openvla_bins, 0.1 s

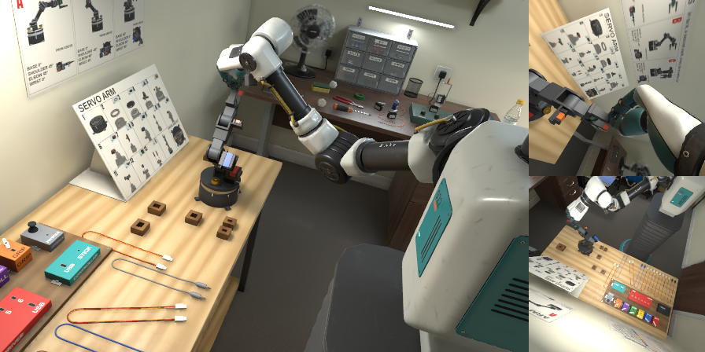R -79 -250 1064, 3 36 93, -95 -28 14, 0, tips 15 41 124, 24 50 125, 6 50 125, -10 41 65, -21 39 59. Base. Camera 758, 17 -82 -55

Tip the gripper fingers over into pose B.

129 129 137 117 125 130 0 129 132 126 127 127 127 128 126 127 128 128 127 128 128 127 128 128 128
